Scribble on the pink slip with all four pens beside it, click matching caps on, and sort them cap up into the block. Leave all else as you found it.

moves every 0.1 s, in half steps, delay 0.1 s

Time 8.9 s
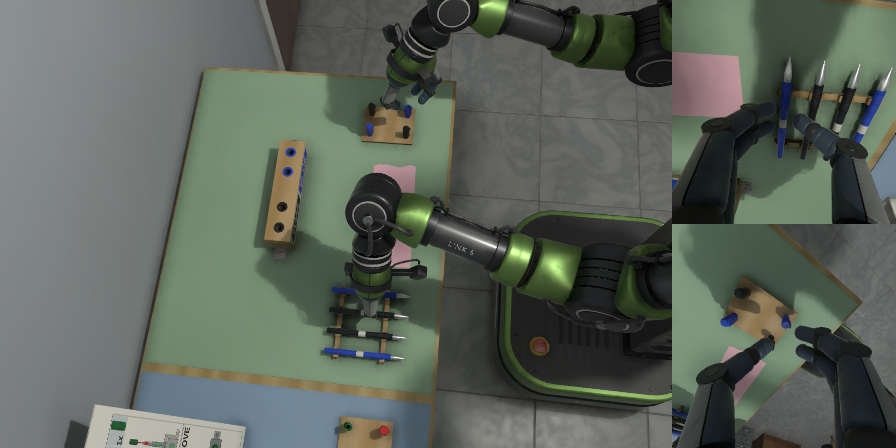C570 R512767402500600500584500554024t500479645i512520646m488520646e610732401 L493779316500600500488500401018t500518645i512483647m488483647e576727302

L502520500
L502512500
hold
hold
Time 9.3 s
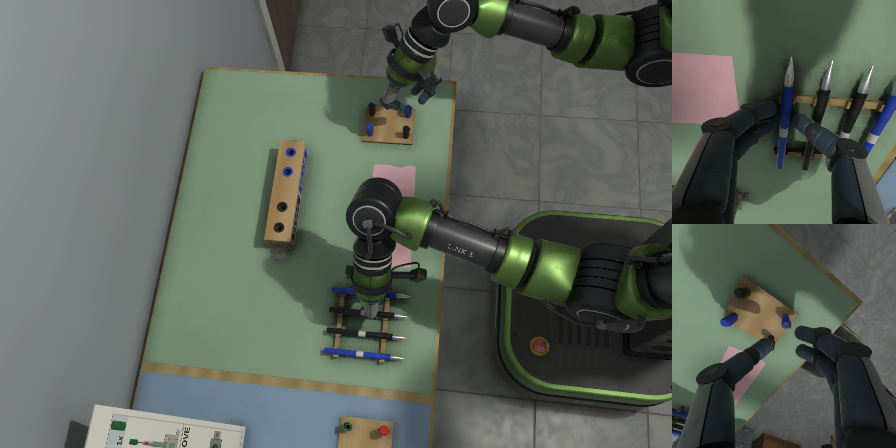C570 R512767402500600500584500554024t500479645i512520646m488520646e610732401 L493783316500600500488500401018t500518645i512483647m488483647e576727302

Lt500496500i500505500m500505500
Lt500495500i500506500m500506500
Lt500495500i500506500m500506500
Lt500495500i500506499m500506499
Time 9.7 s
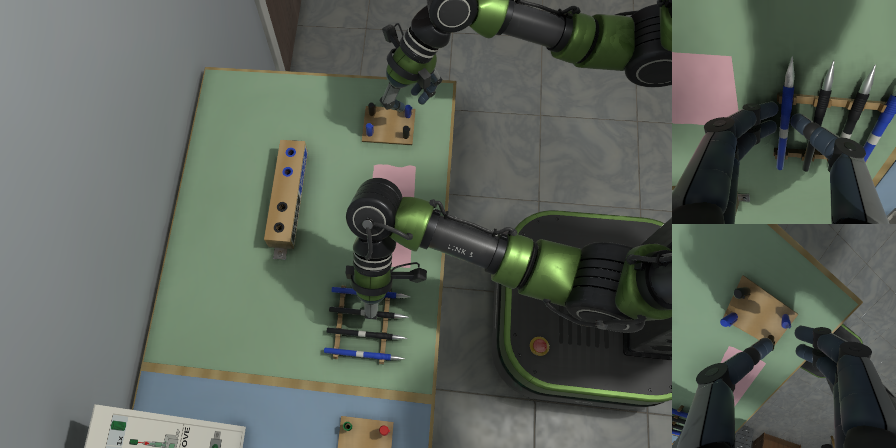C570 R512767402500600500584500554024t500479645i512520646m488520646e610732401 L493783316500600500488500401010t500515645i512487647m488487647e576727302

Lt500501500i500506500m500506500
Lt500499500i500501500m500501500
Lt500493497i500505498m500504498
Lt500486494i500508496m500508496
